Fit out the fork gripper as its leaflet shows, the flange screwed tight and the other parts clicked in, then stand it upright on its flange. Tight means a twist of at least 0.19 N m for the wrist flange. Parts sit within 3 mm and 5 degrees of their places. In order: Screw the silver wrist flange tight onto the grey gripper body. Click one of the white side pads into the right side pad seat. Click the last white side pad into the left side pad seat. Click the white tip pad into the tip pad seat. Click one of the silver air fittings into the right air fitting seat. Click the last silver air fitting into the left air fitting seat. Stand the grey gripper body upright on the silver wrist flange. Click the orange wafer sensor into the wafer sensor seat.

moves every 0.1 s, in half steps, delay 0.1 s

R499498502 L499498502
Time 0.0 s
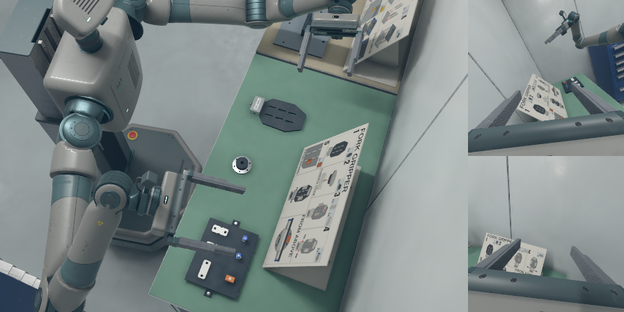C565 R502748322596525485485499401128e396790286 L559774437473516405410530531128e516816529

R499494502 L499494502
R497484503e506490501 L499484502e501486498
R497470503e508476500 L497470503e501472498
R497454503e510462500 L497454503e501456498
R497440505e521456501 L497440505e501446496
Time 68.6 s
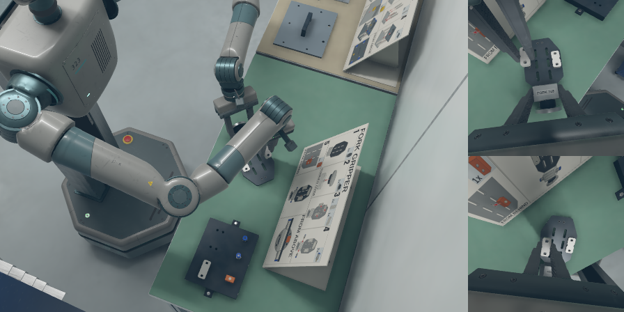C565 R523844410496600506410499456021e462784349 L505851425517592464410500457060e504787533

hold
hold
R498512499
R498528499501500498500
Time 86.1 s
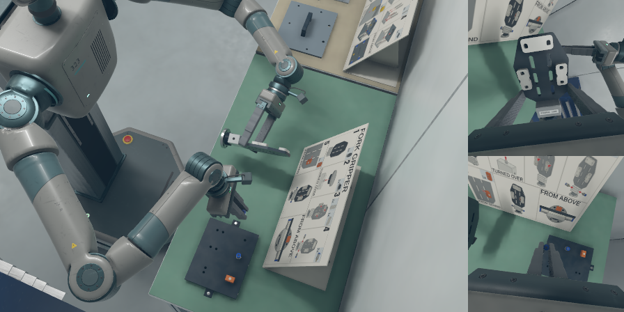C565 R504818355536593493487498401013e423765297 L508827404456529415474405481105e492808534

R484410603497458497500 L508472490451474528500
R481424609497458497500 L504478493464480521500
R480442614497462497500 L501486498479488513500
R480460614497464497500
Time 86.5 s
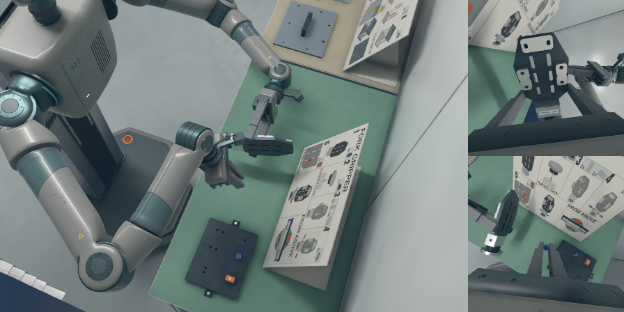C565 R502805371539592500509496400013e429759300 L510823403465503406488401501105e483819534

R480478616497466497500
R482492615497468497500
R480500616498470499500e563498559
R480504612498472499500e559500558
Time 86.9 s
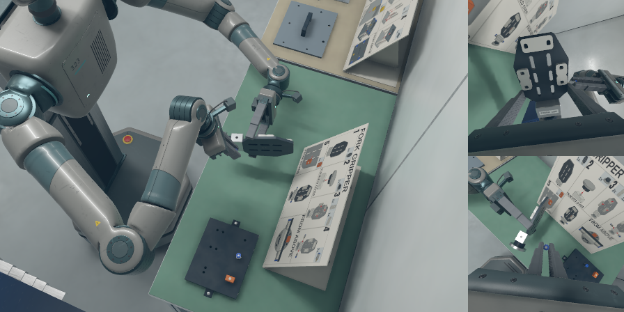C565 R499802391540591506528494404013e440757308 L510823403466500406490401504105e481822534

R482504595500476498500e550500554
R484502572500482498500
R489502542
hold
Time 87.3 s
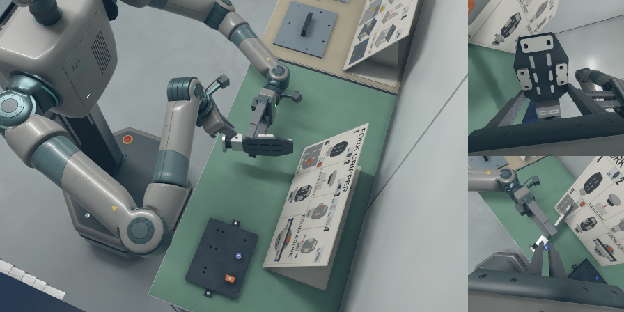C565 R496803407540591510541492409013e450757319 L510823403466500406490401504105e481822534

R495498503500498500500 L498494499
R496498499
hold
hold
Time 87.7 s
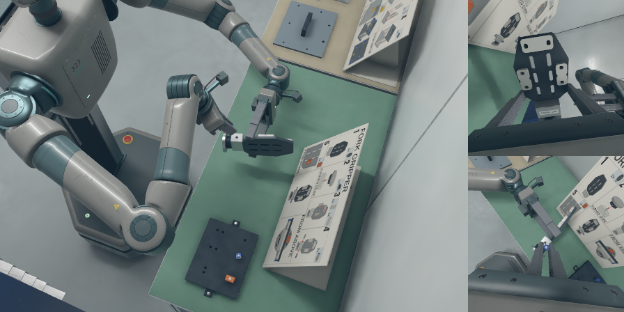C565 R496803408540591511542492410013e451757319 L510823403466500406490401504105e481822534

hold
R498498499 L496494499
R495498497 L495494497
hold
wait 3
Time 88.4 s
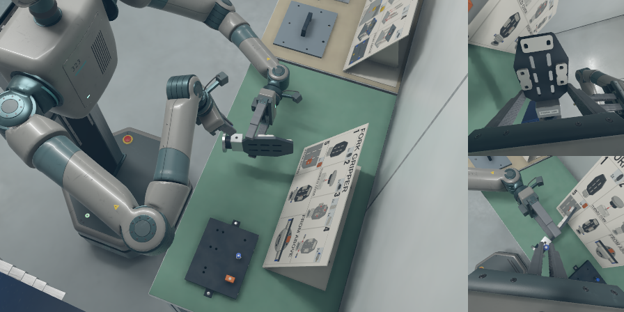C565 R496803407540591511542492410013e450757319 L510823403466500406490401504105e481822534

R505514503
R511528503501500498500
R516542506
R516544506501498498500
R509540504
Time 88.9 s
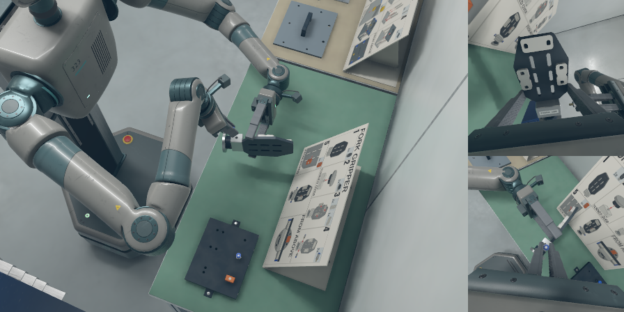C565 R498808408540591511542493410013e451761320 L510823403466500406490401504105e481822534

R504532501
R500526500
R500524498
R500526498
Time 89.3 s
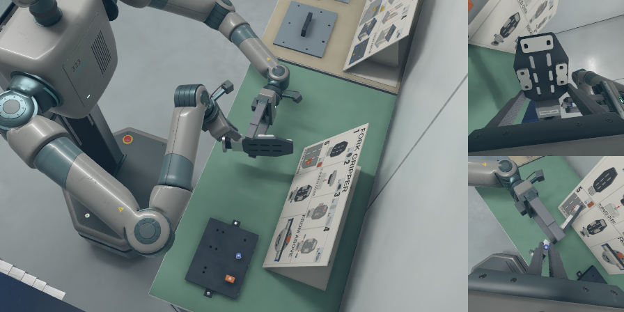C565 R499814409540591512543492410013e450765320 L510823403466500406490401504105e481822534

R500528498
R500532498
R500534498
R499530496
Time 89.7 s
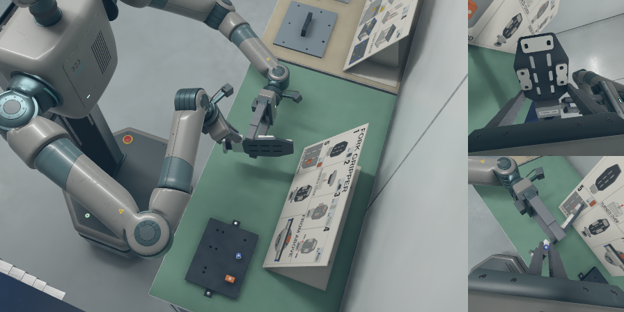C565 R500817409541590513543493410013e449768320 L510825403467502406488401502105e481822535

R499522496
R499508496499502502500
R500496498
R498486499
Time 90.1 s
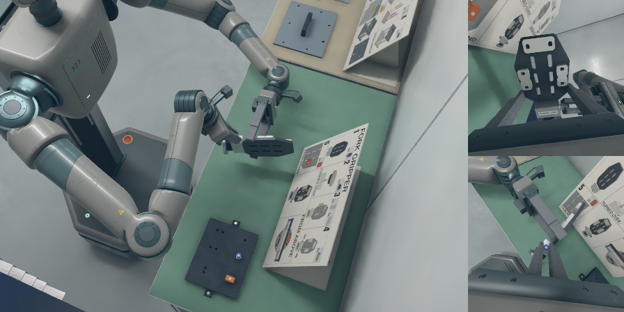C565 R499817409541590513543493410013e449768320 L510825403467502406488401502105e481822535

R498482499
R498486499
R498490499
hold
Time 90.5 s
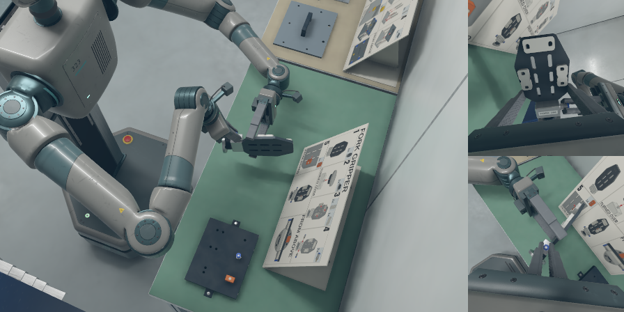C565 R499815409541591511543492410013e450766320 L510823403466500406491400503105e481822534

hold
hold
R498496500500500500511
hold
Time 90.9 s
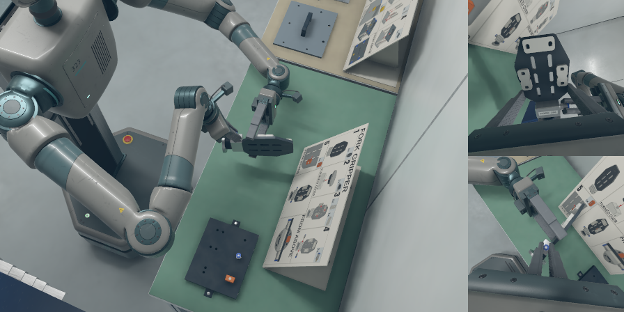C565 R499815408541591511543492410024e450766320 L510823403466500406491401503105e481822534

hold
R498498499
R493486498
R482466494
R474450477502504500512e487464480
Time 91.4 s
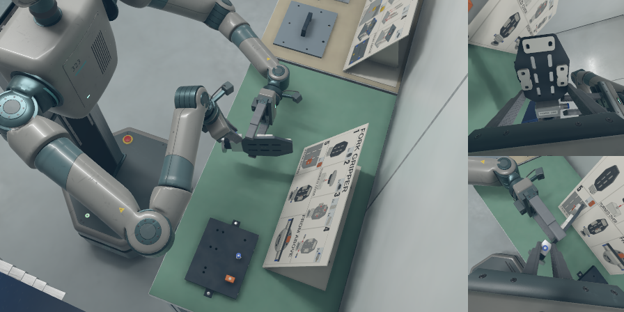C565 R499814408540591511543492410024e450765320 L510823403466500406490401504105e481822534

R472452451502512501500
R480474416503522503500
R492510389503532505500
R504536371503536505500
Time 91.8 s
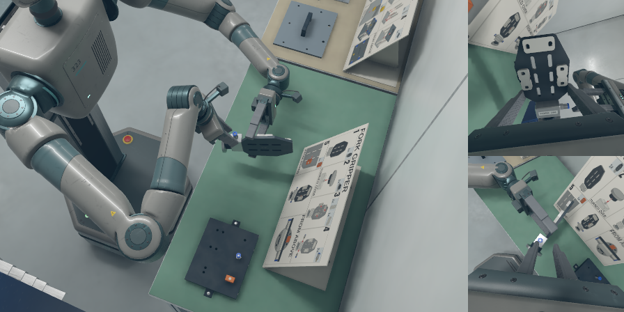C565 R496807399540591509535494407036e443761311 L510823403466500406490401504105e481822534

R509550366503538505500
R509552364503538505500e420524443
R509552364503540505500
R509552366503540505500
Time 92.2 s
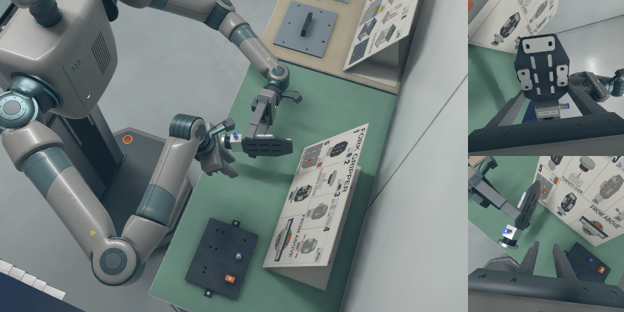C565 R498816376538592503513497401036e429766300 L510823403466500406490401504105e481822534

R509554366501540506500
R509552366501538506500
R509552366503538505500
R509552366503538505500
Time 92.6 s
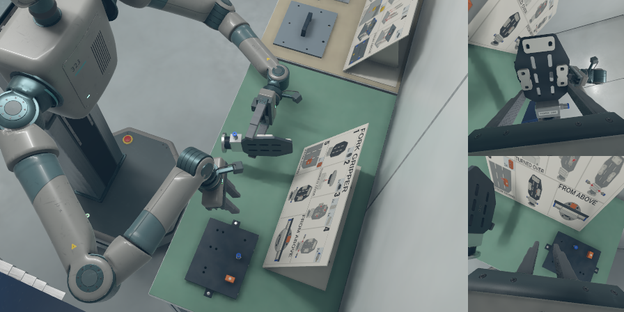C565 R500826353534594496490499401036e417770294 L510823403466500406490401504105e481822534

R507552367503540505500e457512482
R506552388501534504500e468510487
R504552421500524502500
R502542458
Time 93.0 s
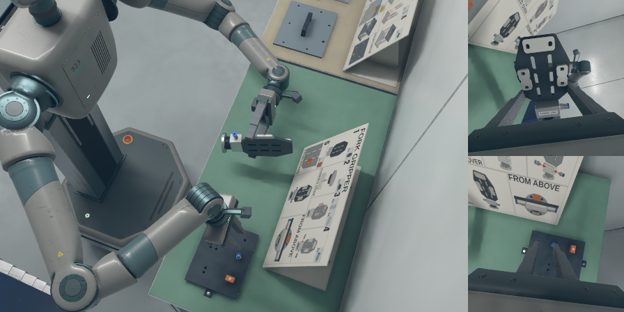C565 R502835331529595491468501405036e410772291 L510823403466500406490401504105e481822534

hold
R497506497498502500500
hold
hold
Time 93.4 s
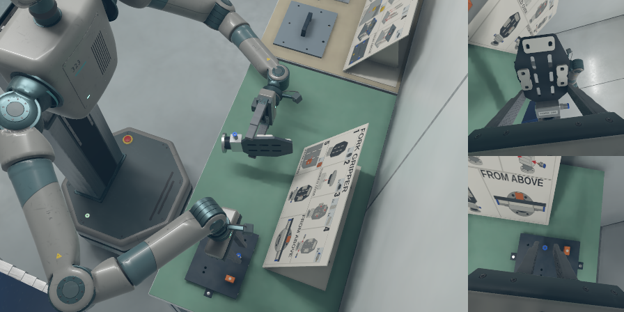C565 R502840327529595490465500406036e410773291 L510823403466500406490401504105e481822534

R499498502
hold
hold
R499498502
hold
hold
R499498502
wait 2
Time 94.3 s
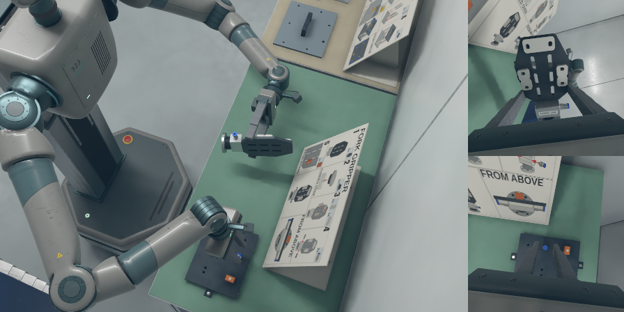C565 R503840327529595489465500406036e410773291 L510823403466500406490401504105e481822534

R493518504 L498494500493500487500
R491540504500500498500 L498494500490500474500
R493556504 L498496500481500455500
R502554500 L498496500478500442500
R504538499 L496496501474500434500
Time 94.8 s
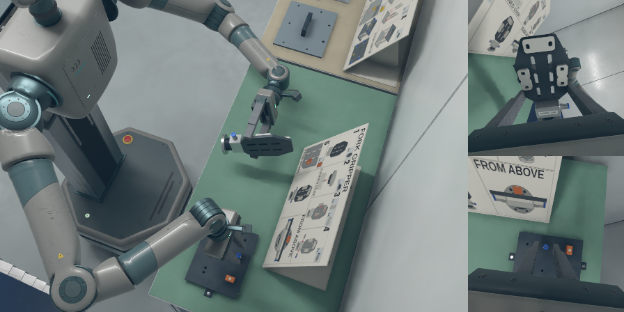C565 R502845328529595489465500406036e409776291 L510823403466500406477403508105e480823533

R504520501 L498494500473500432500
L499494502472500435500
R498498500500498500464 L499494502472500435500
L498496500472500433500
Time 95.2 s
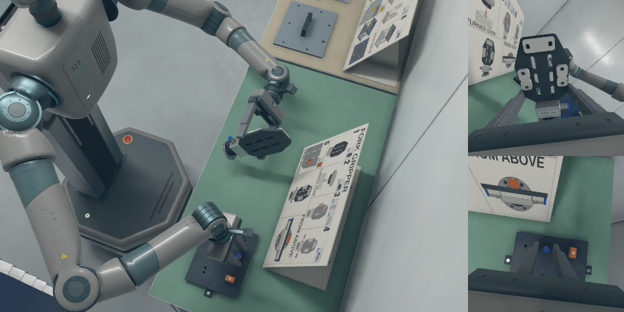C565 R503851328529595489465500406036e410779292 L510823402466500406441423522105e478827531

L496496501473500432500
L498496500473498432500
R499498502 L496494501473500432500
L496496501473500432500
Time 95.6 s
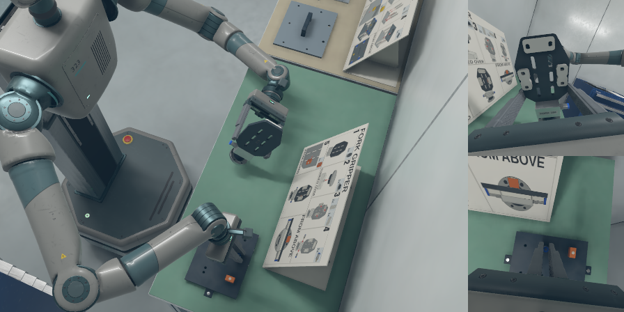C565 R503851327529595490466500406013e409779292 L510823403466500406413462532105e474832527

R499494502 L498494500473500432500
R499474502 L498494500473500432500
R499448502 L498494500472500433500
R499418504 L499496502473500432500
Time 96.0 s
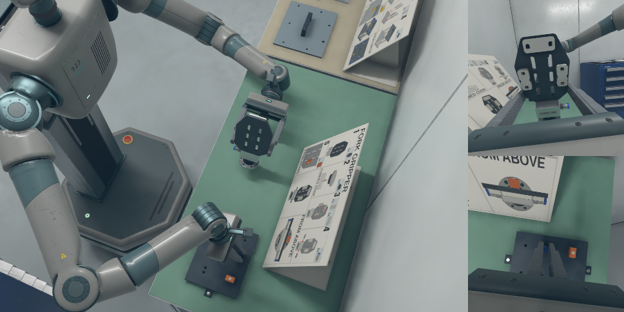C565 R503849328529595490466500406013e409777292 L510823402466500406406506534105e472834524

R499400515 L497496503473500432500
R506388534500496502500e532448503 L499494502473500432500
R512386557501492504500 L496494501473500432500
R519388580501490506500 L498496500473500432500
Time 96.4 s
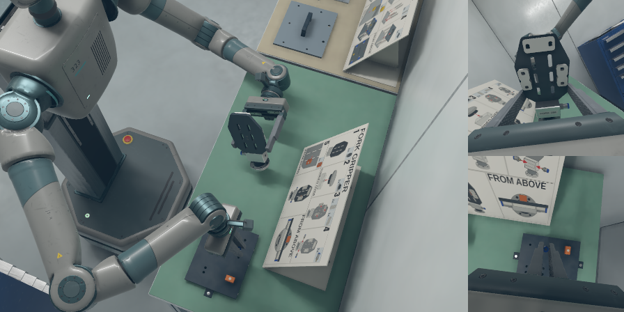C565 R503832331529595490467501406013e413769292 L510823403466500406418549530105e469837521

R522394593503488505500 L498496500473500432500
R525396603503486505500 L499496502473500432500
R526400607503486505500 L499494502473500432500
R525412613504486507500 L496494501473500432500
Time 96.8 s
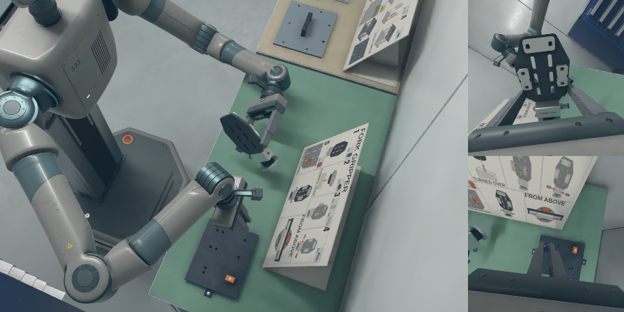C565 R507814347527596494474501403013e427761298 L510823402466500406446582520105e467839518

R528428617503488505500 L498494500474500434500
R528446619501488506500 L498496500478500444500
R528464619501488504500e583474573 L498496500484500459500
R528480619503490503500e577482574 L496496501490500476500
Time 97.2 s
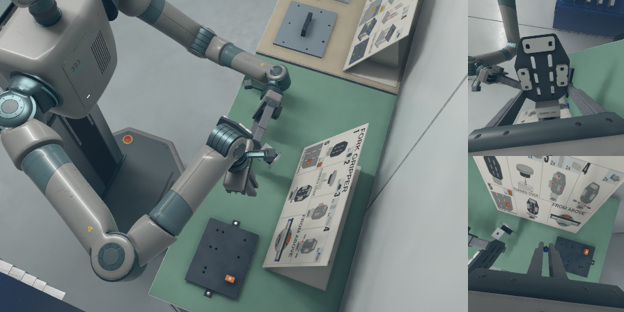C565 R512802366524597497481502402013e442755310 L510823402466500406481598507105e466840516

R529492621503490503500
R529500621503490503500
R528504617503490503500
R524504599
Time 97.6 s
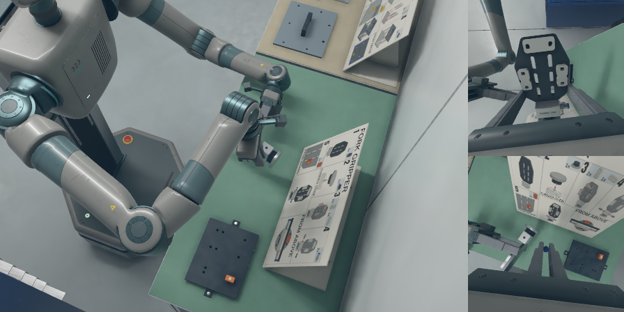C565 R517801385521598499486502401013e451754320 L510823402466500406488599504105e466841516

R516502576502494500500 L498494500
R509500545
hold
hold
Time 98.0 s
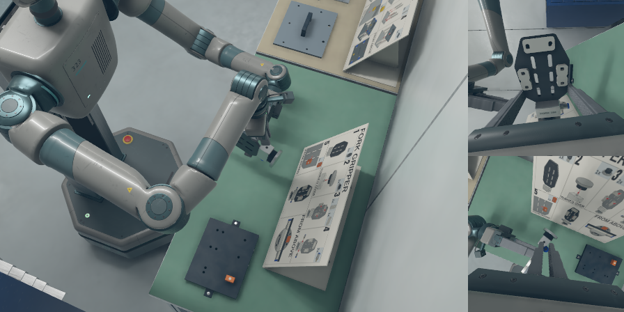C565 R521802400520598501490503400013e459754332 L510823403466500406488599504105e466840516

hold
L498496500498500499500
hold
R496496499
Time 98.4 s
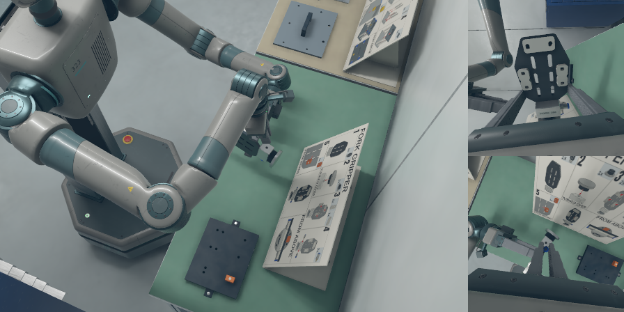C565 R521802400520598501491503401013e459754331 L510823403466500406489599504105e466841516

R495496497
hold
hold
hold
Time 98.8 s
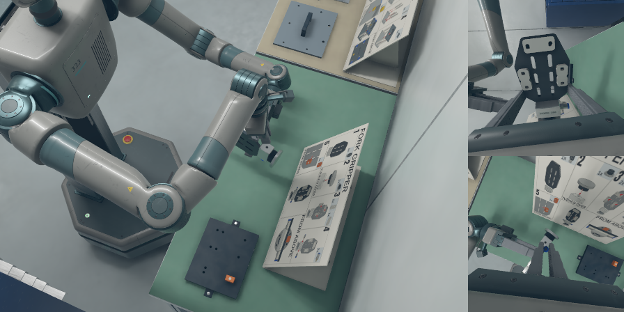C565 R521802400520598501491503401013e459754331 L510823403466500406489599504105e466841516

hold
R502514500
R506530501498500499500
R511546502497500497500
R513548501497500495500
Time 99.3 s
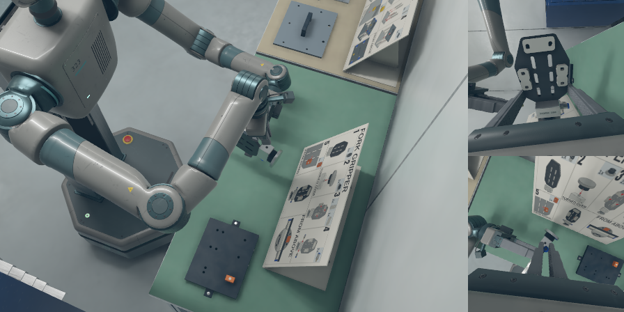C565 R522805400521598500491502400013e459756332 L510823403466500406489599504105e466841516

R506542501
R500532500
R496526501
R494526501
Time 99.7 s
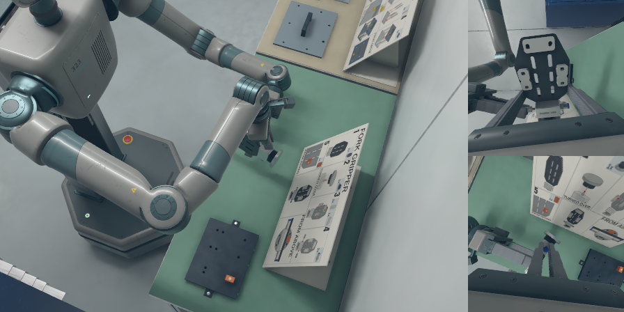C565 R523812400523597499491502400013e459760332 L510823403465500406489599504105e466841516

R494528499
R494528499
R494532499 L498488499
R492534500
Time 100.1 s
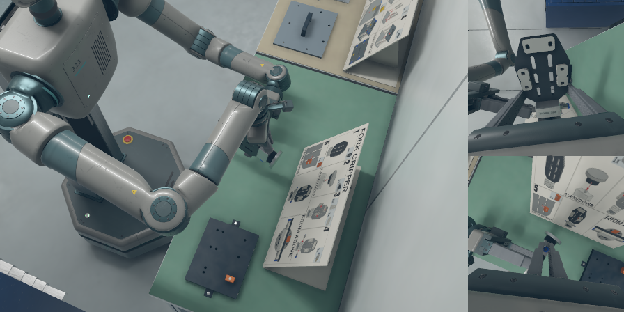C565 R523816400523597500490502400013e459762332 L510825403465501406487599506105e466840516

R490530502
L501480498493498498500
R490508502
R492494502
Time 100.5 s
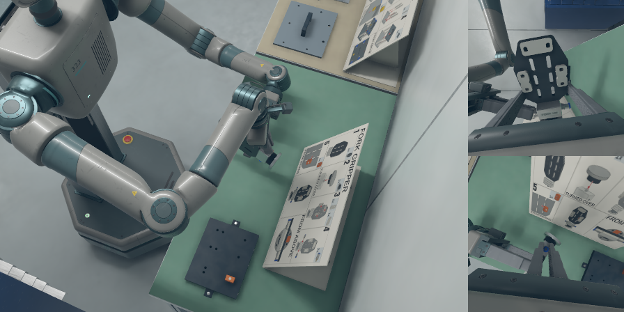C565 R524817400524597499490502400013e459763332 L509825403465502406487599507106e466840516

R492484502
R492482502
R493486504
hold
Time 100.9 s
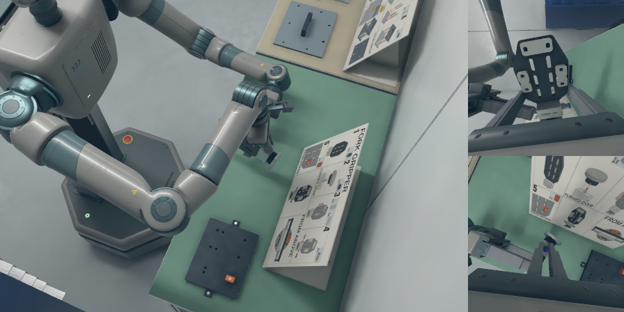C565 R524815400523597499490501400013e459761332 L509823403465500406489599504106e466840516

hold
hold
R492496502500500502511
hold
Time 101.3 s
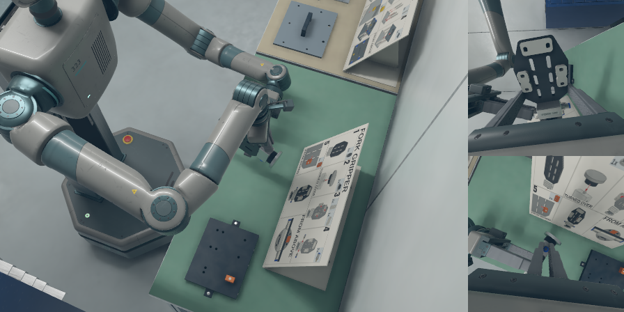C565 R524814400523597499490501400013e459761332 L509823403465500406490599504105e466840516

hold
hold
R496492501
R492474500
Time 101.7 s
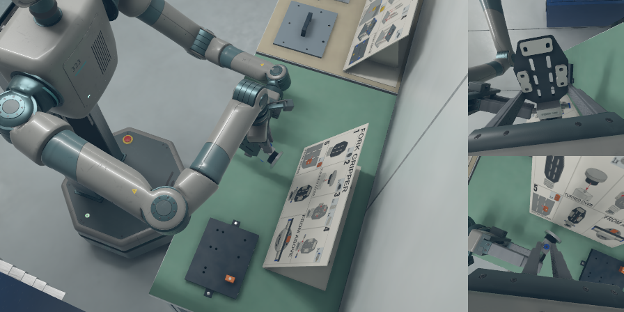C565 R523814400522597499490501400024e459761332 L510823403466500406488599504105e466841516

R487452497500498498512
R476440479496484499500
R466444455489468498500
R463470424482448500500
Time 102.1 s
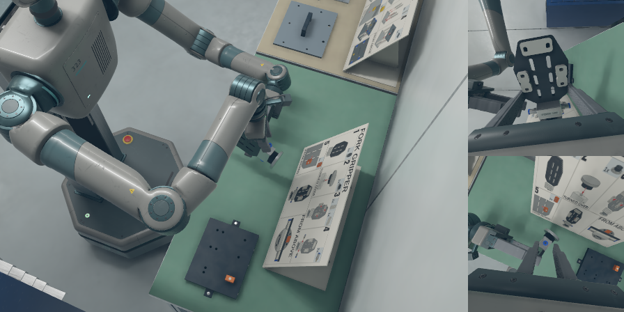C565 R520806397523597498498499400036e458756329 L510823403466500406488599504105e466841516

R463498406475436500500 L498496499500500502500
R464520393471428501500 L498496499507498513500
R466526391471426501500 L500498498515496527500
R464526393471424501500 L500500498526492547500
